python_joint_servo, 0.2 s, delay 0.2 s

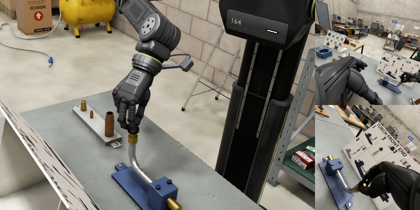R joints 85 18 -91 77 -127 64 -119, 646 -21 157, 2 0 -100, 99 11 2, 12, tips 13 25 105, 20 50 106, 5 50 105, -8 35 47, -19 35 42. L joints 59 117 -40 134 110 -39 72, 399 313 401, 32 -71 -63, -89 -45 6, 81, tips 13 10 103, 18 -89 104, 3 -89 105, -11 -90 102, -24 -88 86. Torso joints 824. Base. Camera 1141 381 570, -71 -50 -49, -61 79 9
right.servo_j([1.475, 0.318, -1.593, 1.337, -2.223, 1.120, -2.075])
right.gripper.move(0.012)
right.move_thumb(0.013, 0.025, 0.105)
right.move_index(0.020, 0.050, 0.106)
right.move_middle(0.005, 0.050, 0.105)
right.move_ring(-0.008, 0.035, 0.047)
right.move_little(-0.019, 0.035, 0.042)
left.servo_j([1.032, 2.043, -0.692, 2.332, 1.924, -0.677, 1.263])
left.gripper.move(0.081)
left.move_thumb(0.013, 0.010, 0.103)
left.move_index(0.018, -0.089, 0.104)
left.move_middle(0.003, -0.089, 0.105)
left.move_ring(-0.011, -0.090, 0.102)
left.move_little(-0.024, -0.088, 0.086)
torso.move(0.824)
base.move(0.000, 0.000, 0.000)

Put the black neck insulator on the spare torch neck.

right.servo_j([1.457, 0.314, -1.603, 1.328, -2.241, 1.102, -2.065])
right.gripper.move(0.000)
right.move_thumb(0.014, 0.036, 0.102)
right.move_index(0.019, 0.043, 0.104)
right.move_middle(0.005, 0.047, 0.103)
right.move_ring(-0.008, 0.036, 0.047)
right.move_little(-0.018, 0.035, 0.043)
